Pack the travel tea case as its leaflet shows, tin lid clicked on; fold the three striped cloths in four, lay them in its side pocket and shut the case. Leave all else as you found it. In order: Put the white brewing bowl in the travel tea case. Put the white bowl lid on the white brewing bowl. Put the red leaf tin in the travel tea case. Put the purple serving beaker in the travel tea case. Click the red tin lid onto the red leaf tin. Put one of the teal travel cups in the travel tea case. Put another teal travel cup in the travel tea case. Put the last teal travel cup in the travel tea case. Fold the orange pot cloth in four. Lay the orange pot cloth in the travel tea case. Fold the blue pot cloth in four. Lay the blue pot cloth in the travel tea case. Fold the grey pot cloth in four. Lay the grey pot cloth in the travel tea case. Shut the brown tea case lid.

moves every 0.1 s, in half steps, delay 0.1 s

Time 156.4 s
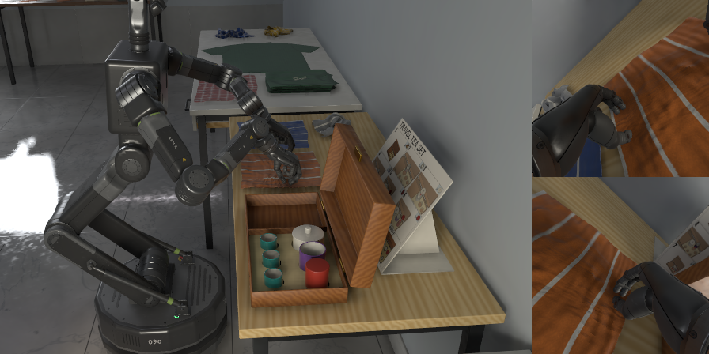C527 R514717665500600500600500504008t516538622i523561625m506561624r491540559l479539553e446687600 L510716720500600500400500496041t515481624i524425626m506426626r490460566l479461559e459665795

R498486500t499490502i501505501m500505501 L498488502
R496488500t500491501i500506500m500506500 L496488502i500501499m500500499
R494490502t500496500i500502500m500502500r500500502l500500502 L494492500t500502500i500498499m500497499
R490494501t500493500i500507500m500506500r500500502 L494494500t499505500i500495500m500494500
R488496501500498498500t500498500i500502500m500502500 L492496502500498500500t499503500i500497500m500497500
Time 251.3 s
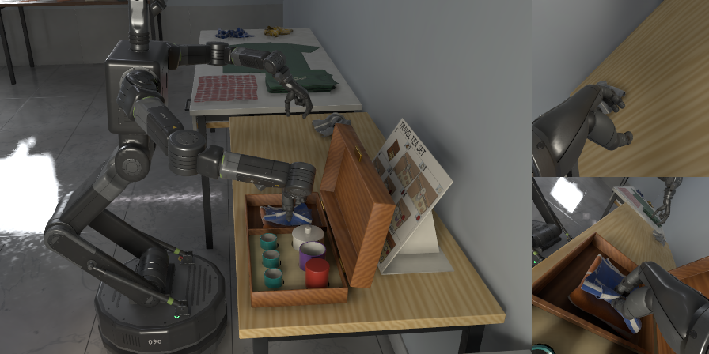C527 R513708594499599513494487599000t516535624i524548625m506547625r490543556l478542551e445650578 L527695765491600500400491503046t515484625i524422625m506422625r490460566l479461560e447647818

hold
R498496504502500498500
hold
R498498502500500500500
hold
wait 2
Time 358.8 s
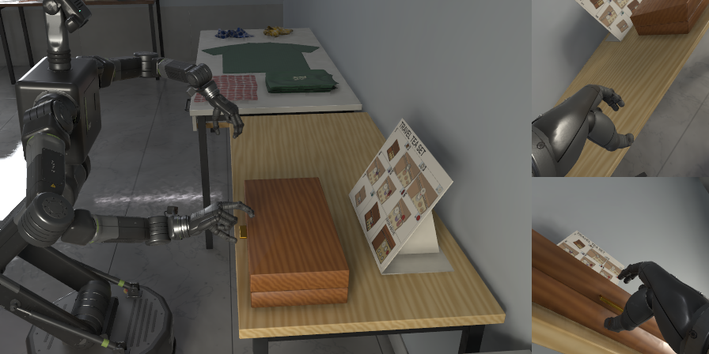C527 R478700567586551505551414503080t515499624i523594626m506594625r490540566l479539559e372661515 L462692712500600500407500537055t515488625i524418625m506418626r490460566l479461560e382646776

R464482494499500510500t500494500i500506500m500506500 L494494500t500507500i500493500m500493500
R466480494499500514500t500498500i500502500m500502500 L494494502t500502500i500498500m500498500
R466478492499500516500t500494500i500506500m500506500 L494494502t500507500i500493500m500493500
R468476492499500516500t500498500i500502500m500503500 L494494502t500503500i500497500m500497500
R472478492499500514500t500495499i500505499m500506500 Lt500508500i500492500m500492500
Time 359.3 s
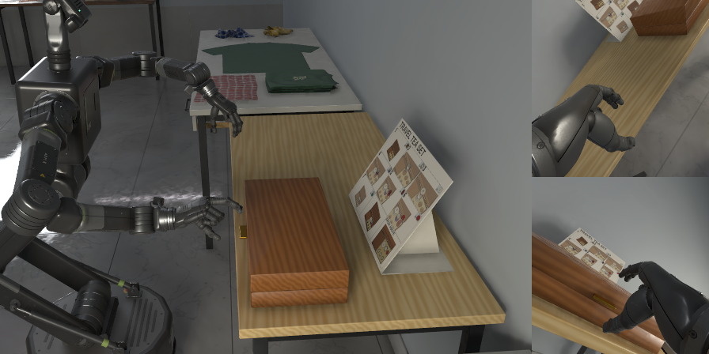C527 R469696565580560505560420504094t515492624i524602625m506601625r490540566l479539559e367648511 L460690712500600500407500537069t515495625i524411626m507411626r490460566l479461560e381646776

R476482495499500512500t500499500i500501500m500502500 L496494500t500504500i500497500m500497500
R480486495499500510500t501497499i500503499m500504500 Lt500508500i500493500m500493500
R486488497500500508500m500502500 L498496500t500511499i500490500m500489500
Lt500511498i500489499m500488499
Rt500499500 Lm500492499
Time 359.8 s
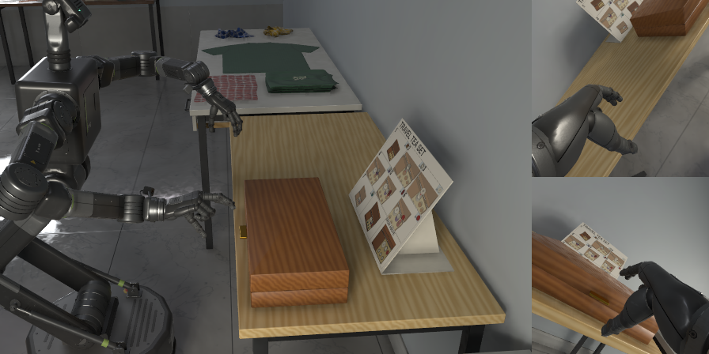C527 R463693564574567505567426504096t515489623i524605625m506606626r490540566l479539559e365641510 L459690712500600500407500537094t515508624i524399625m507399626r490460566l479461560e381645776

R500498500
hold
hold
hold
hold
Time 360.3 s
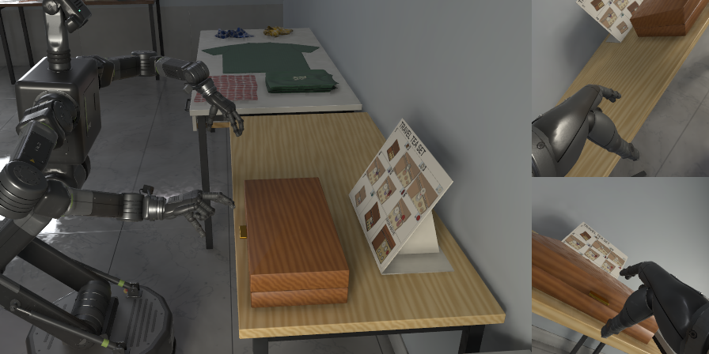C527 R463692564574567505567426504096t515488623i524605625m506606626r490540566l479539559e365641510 L459690712500600500407500537096t515512623i524394624m507394625r490460566l479461560e381645776

hold
R500500500 L500500502
hold
hold
L500500502
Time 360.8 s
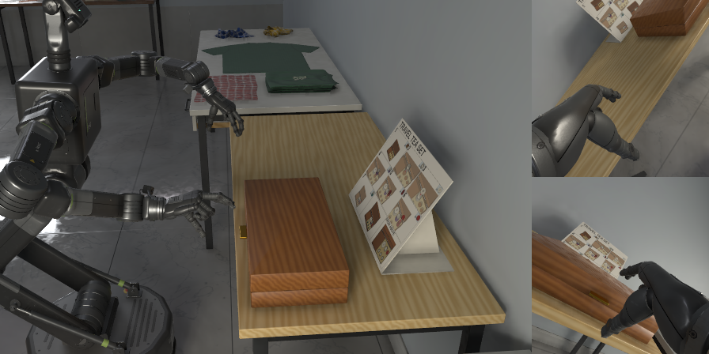C527 R464693564574567505567426504096t515488623i524605625m506606626r490540566l479539559e365641510 L460690712500600500407500537096t515512623i524394624m507394625r490460566l479461560e381645776

hold
hold
hold
hold
hold
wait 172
done
